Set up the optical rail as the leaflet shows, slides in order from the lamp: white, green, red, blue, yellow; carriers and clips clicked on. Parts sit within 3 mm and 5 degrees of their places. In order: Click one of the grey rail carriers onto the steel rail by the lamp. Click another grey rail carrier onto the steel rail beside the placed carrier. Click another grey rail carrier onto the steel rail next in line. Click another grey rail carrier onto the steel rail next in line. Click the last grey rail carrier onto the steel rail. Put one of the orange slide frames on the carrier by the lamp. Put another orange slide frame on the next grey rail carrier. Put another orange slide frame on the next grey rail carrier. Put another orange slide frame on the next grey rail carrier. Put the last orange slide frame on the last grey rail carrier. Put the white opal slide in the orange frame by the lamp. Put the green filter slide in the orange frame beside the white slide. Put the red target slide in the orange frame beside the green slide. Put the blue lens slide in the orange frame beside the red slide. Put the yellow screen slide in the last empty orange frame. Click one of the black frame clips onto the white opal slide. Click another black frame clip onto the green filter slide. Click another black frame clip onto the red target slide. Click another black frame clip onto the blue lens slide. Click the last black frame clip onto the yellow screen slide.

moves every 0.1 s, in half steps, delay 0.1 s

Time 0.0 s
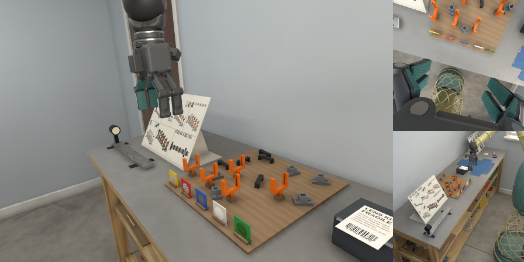C517 R477526389501600500555500417112e459413284

hold
B500500505
B500500516
B500500532
R498500504 B500500546
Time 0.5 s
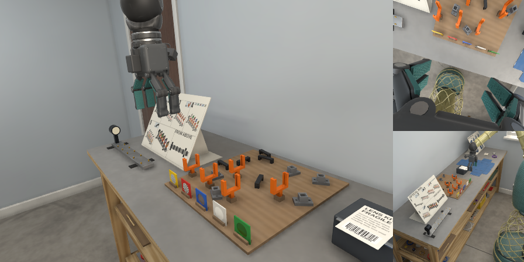C517 R472526395500600501559500419112e459413289

R496500505 B500500557
R498500504 B500500564
B500500569
R498500501 B500500568
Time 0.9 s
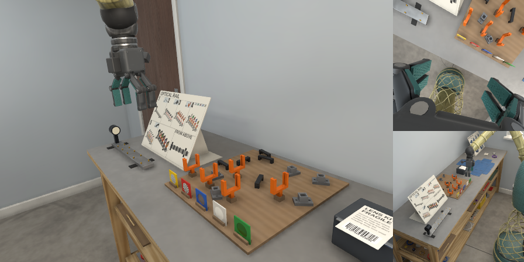C517 R451526417500600501574500432112e458413311

B500500562
B500500554
B500500542
R502500499 B500500527
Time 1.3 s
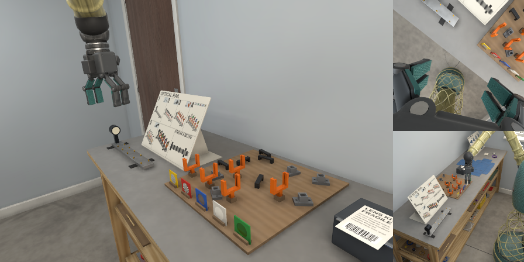C517 R429527433501600500584500445112e454413329

R503500498 B501500512
R504498495 B508500502
B522500500
R503504505 B536500502
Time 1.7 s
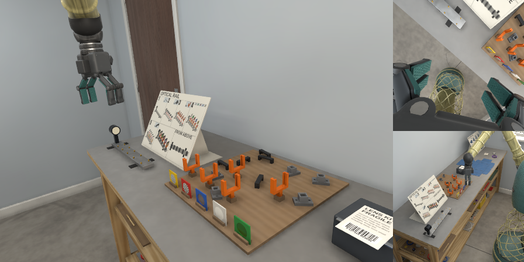C517 R429525437501600501585500447112e456413335

B546500503
R501504506 B552500503
B553500504
B550500504
